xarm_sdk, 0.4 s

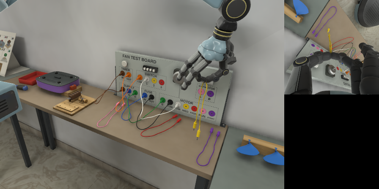R 592 -579 299, 14 15 -98, -51 86 6, 0, tips 0 -12 159, 30 93 177, 0 5 162, -30 93 177. Camera -171 -590 601, 84 29 -45, 34 -94 2
arm.set_servo_cartesian([591.8, -579.0, 299.4, 176.3, 11.3, -150.3])
arm.set_gripper_position(0)
arm.move_thumb(0.0, -12.5, 158.9)
arm.move_index(30.3, 93.0, 176.8)
arm.move_middle(0.0, 5.3, 162.0)
arm.move_ring(-30.3, 93.0, 176.8)

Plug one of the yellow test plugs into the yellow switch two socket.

arm.set_servo_cartesian([568.8, -547.3, 264.8, 175.8, 8.6, -150.4])
arm.move_thumb(0.0, -0.9, 151.3)
arm.move_index(30.3, 94.5, 176.7)
arm.move_middle(0.0, -12.7, 150.0)
arm.move_ring(-30.3, 94.1, 176.8)
